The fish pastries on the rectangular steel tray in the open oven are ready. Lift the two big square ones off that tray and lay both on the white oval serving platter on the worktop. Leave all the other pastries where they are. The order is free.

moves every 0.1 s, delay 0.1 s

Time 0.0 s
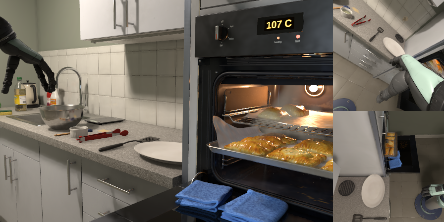C507 R402508462500600500569500573096t515488623i521606624m504606625r487607622l472604602e304481396

hold
Rm500498500
Ri498500500m500481499r500489501l500498501
Ri496500500m500456485r500458494l502476507
Ri495500500m502444462r502436467l506446496
Rm502457456r503448447l507438468
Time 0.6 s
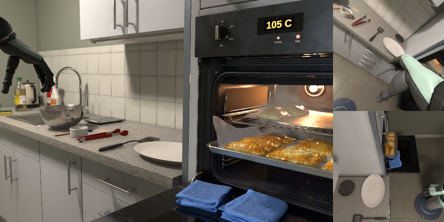C507 R402508462500600500569500573081t515488623i518606624m504563611r488565615l474579609e304481396

Ri498500500m502481468r502476454l504461454
Rm501495486r501496475l502487462
Rm500499493r500500493l500501484
Rm500500495l501500495
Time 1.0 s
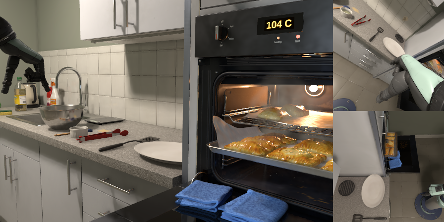C507 R402508462500600500569500573071t515488623i516605624m506543578r490540568l478539562e304481396

R506501498499500499500r500500498
R515502495499499498500l500500498
R530504490497499496500
R544506484496498495500l500500499
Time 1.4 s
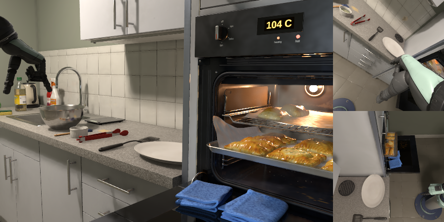C507 R405508461502600499568500573072t515488623i516605624m506544574r490540566l478539560e306480396

R556507480495498493500e532482504
R564509477494497492500e537481504
R568509477493497491500e541481504
R569510476493497491500e544481502
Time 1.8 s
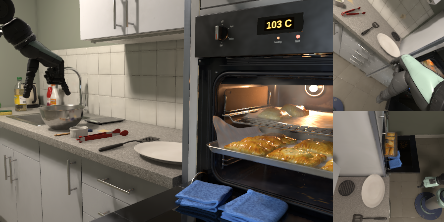C507 R424510454509599493566499575072t515488623i516605624m506544574r490540566l478539560e317474397

R569509476493497490500
R569509475493497490500
R569510475493497490500
R569510475493497491500
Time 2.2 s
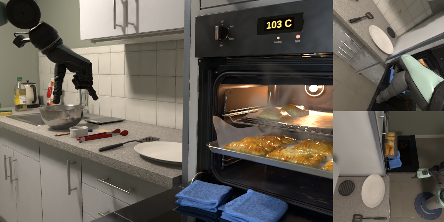C507 R446513446519597486563499577072t515488623i516605624m506544574r490540566l478539560e332469396

R569510476494497491500
R569510475494497491500
R569510475494497491500
R569509475493497491500
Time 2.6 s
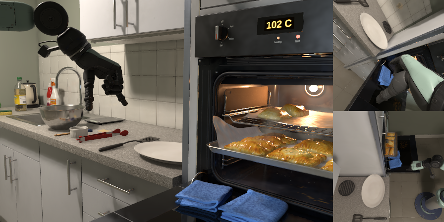C507 R468516438529594480561498580072t515488623i516605624m506544574r490540566l478539560e348466393

R569509474493497491500
R569509474494497491500
R569509473494497491500
R569509473494497491500
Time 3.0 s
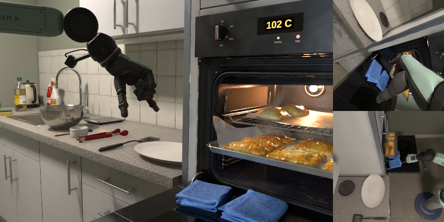C507 R489519430537589475558499582072t515488623i516605624m506544574r490540566l478539560e366466390

R569508472494497492500e555510486
R568508471495498492500e556513485
R568508470495498493500
R568507471495498493500
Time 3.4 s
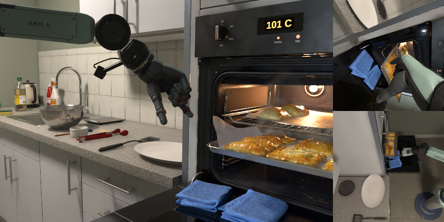C507 R511521421545584471555499583072t515488623i516605624m506544574r490540566l478539560e383469386

R568507470495498493500
R568507470496498493500
R566506470496498494500
R564506470496498494500
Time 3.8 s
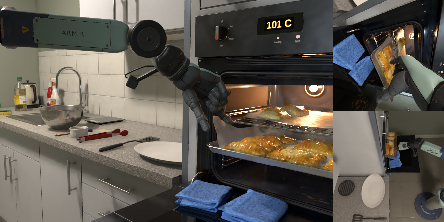C507 R532523411551580468554500584072t515488623i516605624m506544574r490540566l478539560e401476382

R555505474496498495500
R544504479
R528503486498499497500
R515501492
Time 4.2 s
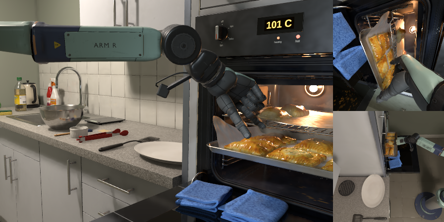C507 R548524404555576466552501585072t515488623i516605624m506544574r490540566l478539560e413485380

hold
hold
hold
hold
R508503505499502498500
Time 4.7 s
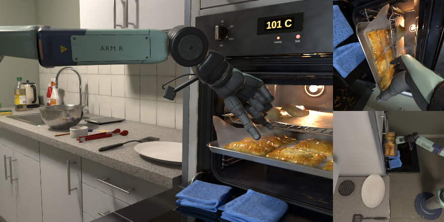C507 R549524403556575466552500586072t515488623i516605624m506544574r490540566l478539560e414486380

R518507510498504496500
R531512517496507494500
R539516523495508493500
R539519524495507493500
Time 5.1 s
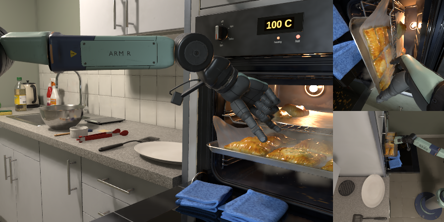C507 R557527406557572460557500582072t515488623i516605624m506544574r490540566l478539560e420489385

R535521522496505494500
R527522517
R521522513
R515521510
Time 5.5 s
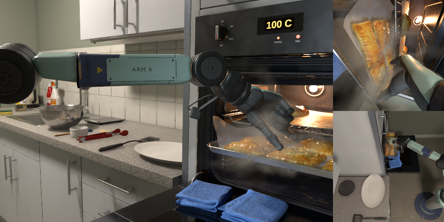C507 R567533412559568455560500580072t515488623i516605624m506544574r490540566l478539560e428497393

R511519508
R508516507
R507514505
R504510503
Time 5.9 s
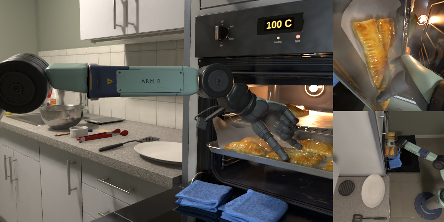C507 R570539415559567455560500580072t515488623i516605624m506544574r490540566l478539560e431501395

hold
hold
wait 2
Rt500506502i500494502
Rt500512501i500489501
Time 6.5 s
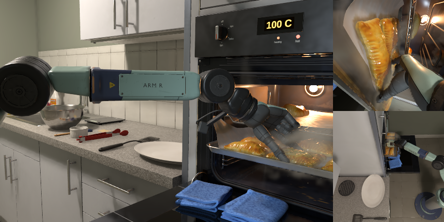C507 R570540415559567455560500580072t515488623i515605624m506544574r490540566l478539560e432502395

Ri500488501
Rt500512500i500487500
Rt500506501i500493501
Rt500512501i501486502m500500497r500501498l501500498
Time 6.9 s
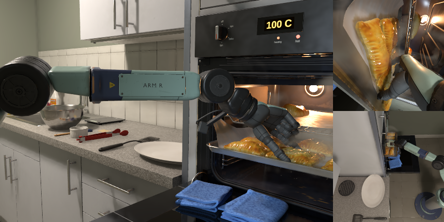C507 R570540415559567455560500580061t516495624i515600624m506544574r490540566l478539560e432502395

Rt500515502i501483503r500500497
Rm500500497r500500497l501501497
Rm500500497r500500497
Rm500500497r500500497l501500497
Rm500500497r500500497l500500498
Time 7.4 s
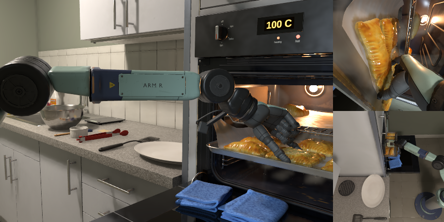C507 R570540415559567455560500580062t516494624i515598625m506544570r490540562l479540556e432502395

Rm500500497r500500497l500500498
Rm500500497r500501497l500500498
R500499500m500500497l500501498
R499494498m500500497r500501498l500501498
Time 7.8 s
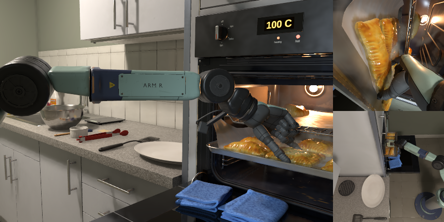C507 R570540415559567455560500580062t516494624i515598625m506544566r490541559l479540553e432502395

R496487495m500500497r500501498l500501498
R492478492m500501498
R488470489r499501499l500501499
R484464487r499501499
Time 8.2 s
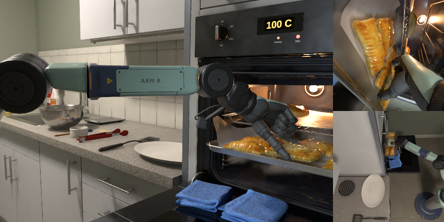C507 R568535413559567455560500580062t516494624i515598625m506545563r490541557l478541551e430499394

R481462486
R483466488r500501499
R486474490500501500500
R492484494
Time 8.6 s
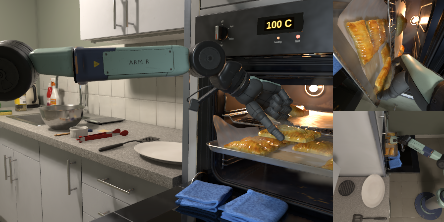C507 R563524409559567455560500580062t516494624i515598625m506545563r490542556l478542551e424493391

Rr500501500
hold
hold
hold
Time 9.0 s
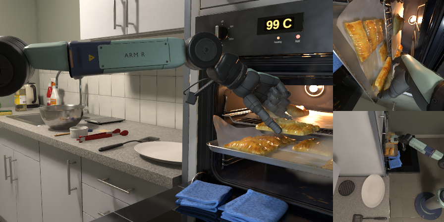C507 R562522408559567455561500579062t516494624i515598625m506545563r490543556l478542551e423492391

R498500501
R490500503
R479500507
R462498512
R448498516
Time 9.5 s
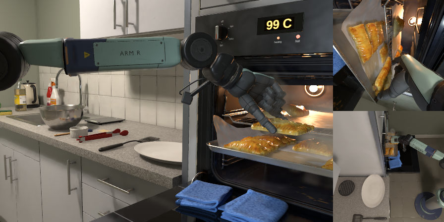C507 R557522410559567455561500579062t516494624i515598625m506545563r490543556l478542551e418488391

R437498521500501500500
R432499524
R430500528
R431501532
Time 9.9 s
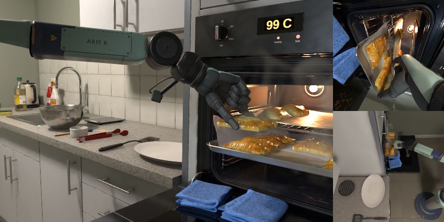C507 R537522417559567454561500579062t516494624i515598625m506545563r490543556l478542551e400475394

R434502537500501501500
R437503541
R440503545500502501500
R442504549
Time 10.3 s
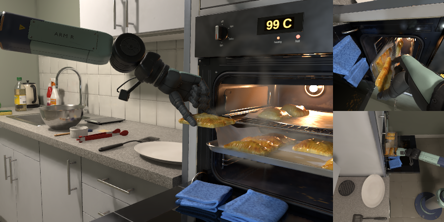C507 R517522429558567454562500578062t516494624i515598625m506545563r490543556l478542551e383469399

R444505552500502500500
R446506554
R448507555
R451509557500501500500
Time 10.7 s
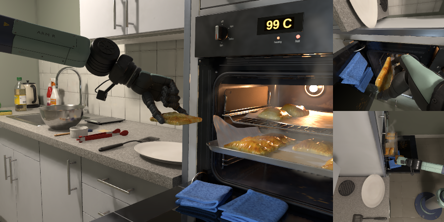C507 R500524446558567453563500577062t516494624i515598625m506545563r490543556l478542551e373467401

R456512560500502500500
R462515563e505503515
R472519566500502501500
R481523568500502501500
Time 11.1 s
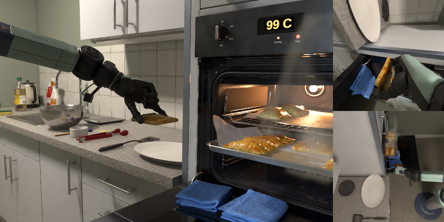C507 R488528465557567452565500576062t516494624i515598625m506545563r490543556l478542551e373468406

R493527569
R503531568500502500500
R515534565
R523536562500502500500
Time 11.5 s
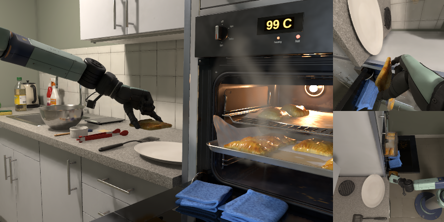C507 R487537486555567450566501575062t516494624i515598625m506545563r490543556l478542551e382473419

R531537559
R535537556500502499500
R537536553
R536534548501501499500
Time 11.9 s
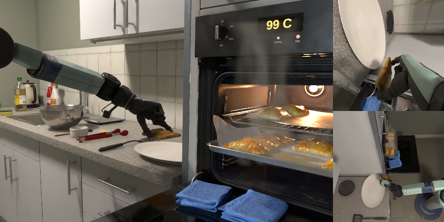C507 R497548504554567449568501573062t516494624i515598625m506545563r490543556l478542551e395485436

R531528539
R523521530
R514513518500500500500
hold
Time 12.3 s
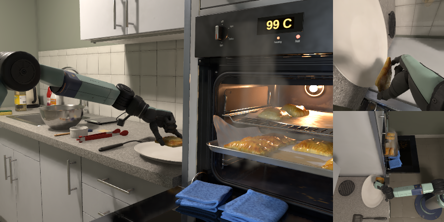C507 R506556514554567449568500573062t516494624i515598625m506545563r490543556l478542551e403497446

hold
R501500501
hold
hold
R503504506
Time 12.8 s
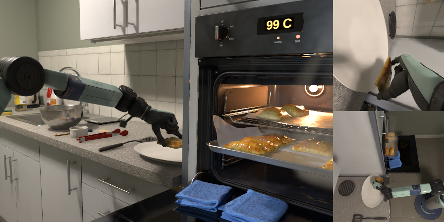C507 R506557515554567449568500573062t516494624i515598625m506545563r490543556l478542551e403498447

R505509512500501500500
R509517521500502500500
R512521527500503499500
R514525529
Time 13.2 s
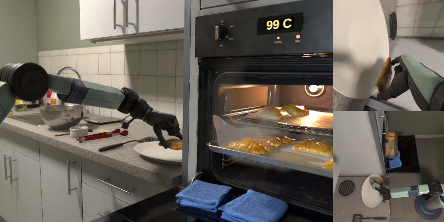C507 R509561520553567448570500572062t516494624i515598625m506545563r490543556l478542551e406505451

R513526528500502499500
R511524521
R508522514500501500500
R505518508
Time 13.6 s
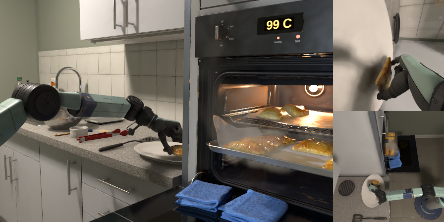C507 R512568528552567447571500570062t516494624i515598625m506545563r490543556l478542551e410518458

R503515505
R502510503
hold
hold
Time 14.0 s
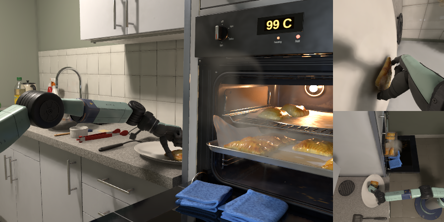C507 R513572529552567447571500570062t516494624i515598625m506545563r490543556l478542551e411522460

hold
R500500500
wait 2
Rt500510502i500491502m500500502r500499502l500499501
Rt500501501i500501501m500499507r500499503l501497503
Rt500494499i500507499m500500508r500498508l501498507
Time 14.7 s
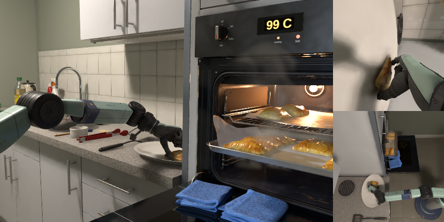C507 R513572529552567447571500570063t516494624i515599625m506544565r490542558l478540552e411522460

Rt499494499i500507499m500500506r500498507
Ri500506498m500500505
Ri500502499r500499503l500500502
Rm500499503
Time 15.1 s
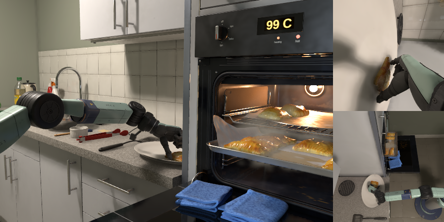C507 R513572529552567447571500570071t515488623i515603624m506544573r490540565l479539558e411522460

Rl500500501
hold
R500499500
R499494500
R497486499
R494477495
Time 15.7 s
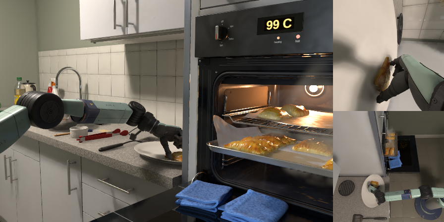C507 R513571529552567447571500570070t515488623i515601625m506543575r490540566l478539559e411521460

R489471488
R483467476e486451476
R476465464e480439467
R473466457
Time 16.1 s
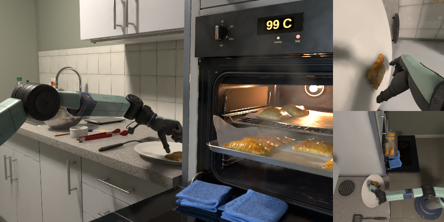C507 R510563525552567447571500570070t515488623i515601625m506543575r490540566l478539559e407509454

R473468456
R477474463
R483481472
R490489483
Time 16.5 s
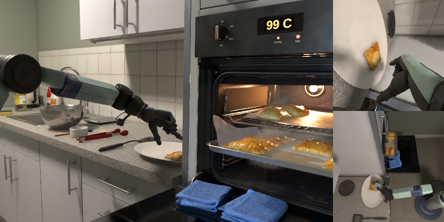C507 R502553512553567447571500571070t515488623i515601625m506543575r490540566l478539559e399493444

hold
R498498497
hold
hold
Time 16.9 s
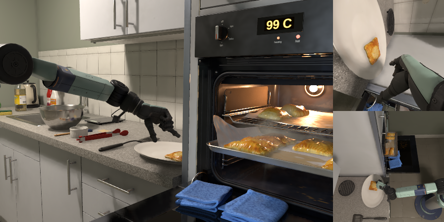C507 R500551509552567447571500570070t515488623i515601625m506543575r490540566l478539559e398491442

hold
R500500500t507499500i503504499m500496499r500496500l502497500
Rt513489496i507506499m500499504r500500506l501500505
Rt513482492i507506499m500502507r499501507l500501506
Rt513484491i505505498m499502507r498501507l499500506
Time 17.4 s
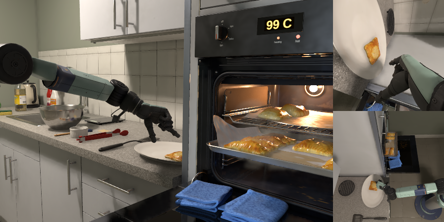C507 R500551509552567447571500570076t524482621i520605624m506541576r490538569l479538562e398491442

Rt513490493i502505498m499503507r498502507l499501506
Rt512494495i501505498m499504507r499502507l499502506
Rt510498497m500504507r500503507l499502506
Rt512499496i501505497m500504507r500503507l499502506
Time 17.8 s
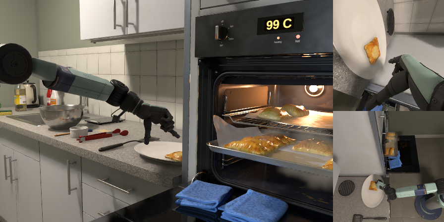C507 R500551509552567447571500570091t540472614i523609623m505546586r488541578l478540570e398491442

Rt513497494i501505497m500505507r500504507l499503506
Rt513499495i501505497m500505507r500504507l500504506
Rt510500496m500506507r500505507l500504506
Rt511501496m500506507r500505507l500504506
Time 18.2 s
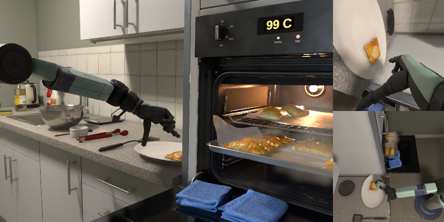C507 R500551509552567447571500570096t555470609i524611622m505551595r488545587l477543577e398491442

Rt511501495i500506498m500507506r500506507l500505506
Rt510501495m500507506r500506506l500505505
R499499499t511500493i500505497m500508506r500507506l500506505
R495496492502501500500t509501495i501506496m500508506r500507506l499506505
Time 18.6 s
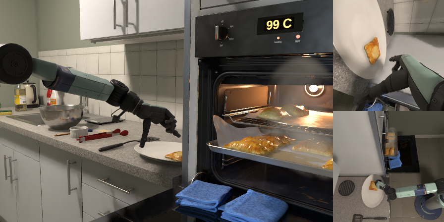C507 R500551509552567447571500570096t567471603i524616620m505560603r488552595l477549584e398491442

R489491483504501501500t508501496i501508495m500509505r500508506l499506505
R480485469506502501500t509502495i501509495m500509505r499508505l499507504
R473479457508502501500t511501492i501510494m500510504r499509505l499507504
R466475447510503501500t511498489i501508494m500510504r499509504l499507504
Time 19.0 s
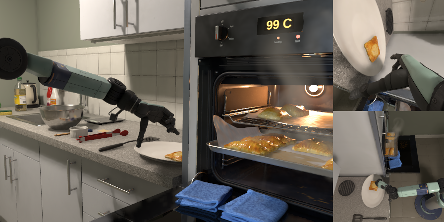C507 R496548504551569449572498569096t580479600i525626614m505570610r488562603l476557590e392484435

R463472442511504502500t510497488m500510503r500509504l499508503
R462472440512504502500t509497487i500505496m500511503r500510503l499508503
R463472439512504502500t509499488i500505496m500511502r500510503l499508502
R468473436512504502500t508502490m500511502r499510503l499509502
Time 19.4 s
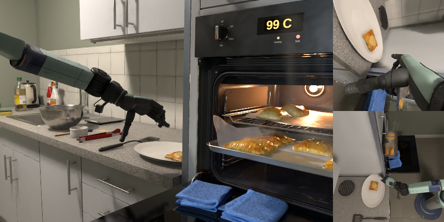C507 R485540486549575456574490566096t593478586i525631610m505584614r488574608l474567595e379471417

R475474433513504502500i500504496m500511501r499511502l499509502
R486476429514505503500t505502495i500504496m499512500r499511501l498509501
R497479427516505503500t504501496i501504496m499512500r499511501l498509501
R511484427516506503500t504501495m500512499r499511500l498509500
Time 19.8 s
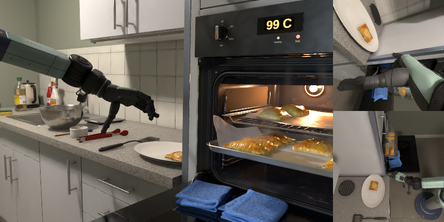C507 R477532466546582466577482561096t601482578i525634607m505598615r486587610l473578597e365466400

R523488429517506502500t507502490i501504496m500512499r499511500l498509500
R535493433516505502500t507502488i501504495m500511498r500511499l498509499
R543497437516505502500t507503488i500504496m500508499r500511498l498509498
R549499440515505502500t506501486i500504496m500506500r500509499l498509498
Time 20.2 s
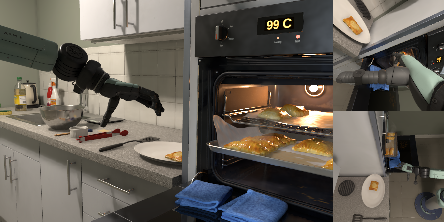C507 R484529445542588478581475553096t609488569i526637604m505612614r486601610l470589597e360465394

R552500441515505501500t506503487i500504495m500504501r499507499l499507498
R555501443515505501500t505504488i500504496m500504501r499505500l499505499
R557503445515505501500t505504489i501504496m500504500r500504500l499504500
R560506450514505501500t504504488m500505500r500504500l499503500
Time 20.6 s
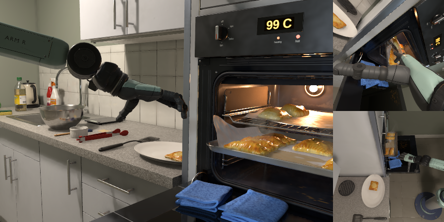C507 R499530427539592491584469544096t616493554i526640601m505618615r485610609l469598595e369466396

R562509455514504501500t503503490i501504495m500505500r500504500l499503500
R565513462513504501500t503502487i500501498m500504500r500504500l499504500
R568516469512503501500t503504488m500504500r500503500
R570519477511503501500t502503489i500499501m500504500r500503500l499503500
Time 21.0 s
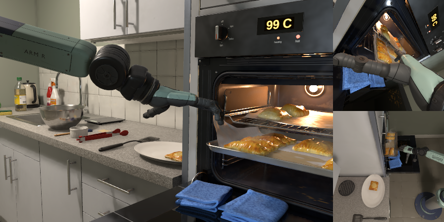C507 R519532413537593502587465535096t621502542i527644596m504624615r485615609l467603595e387470392

R571521483510503500500m500504500r500503500l499504499
R569522489509503500500m500504499r500503500
R565522493508503500500m500504499r499503500l499504499
R554518496506502500500m500504499r499503500l499503499
